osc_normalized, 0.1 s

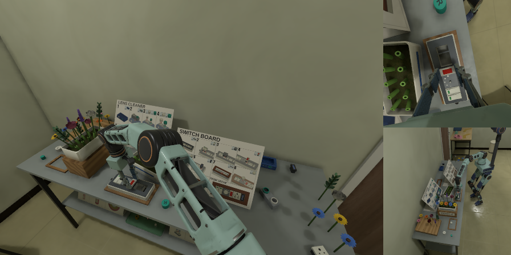R 574 343 849, -5 -12 -99, -89 45 -1, 44. Base. Camera 7 122 1536, 81 -11 -57, -14 -99 0

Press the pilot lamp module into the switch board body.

[0.001, 0.000, -0.024, 0.000, 0.000, 0.000, 0.51, 0.000, 0.000, 0.000]
